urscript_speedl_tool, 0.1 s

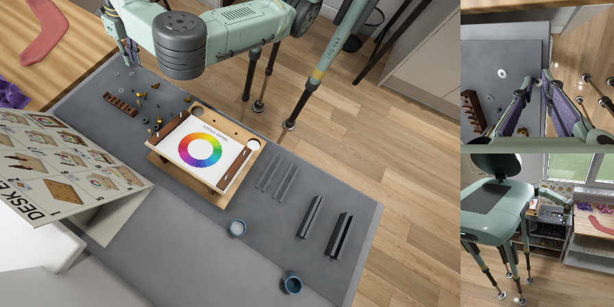R -322 571 584, -10 98 -17, 53 20 82, 15. Base. Camera 1375, 4 92 38, 100 -5 0

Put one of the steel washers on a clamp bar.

speedl(in_tool([-0.046, -0.060, -0.064, -0.03, -0.07, -0.25]), a=5)
rq_move(225)
set_base([0.000, 0.000, 0.00])
